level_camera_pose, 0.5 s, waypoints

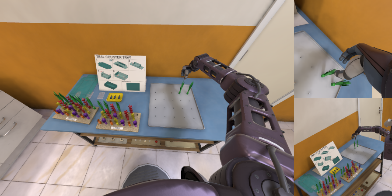R 270 450 581, -1 100 0, -5 0 100, 28, tips 13 19 105, 20 59 105, 5 59 106, -8 34 56, -18 33 50. Base. Head -12 50. Camera 648, 0 77 64, 100 0 0
R567612395499600500495500600028t500500500i500500500m500500500r500500500l500500500 B500500500 E500500

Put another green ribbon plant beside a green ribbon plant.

R571617397500600500497500600028t500499500m500501500r499500500l500499499
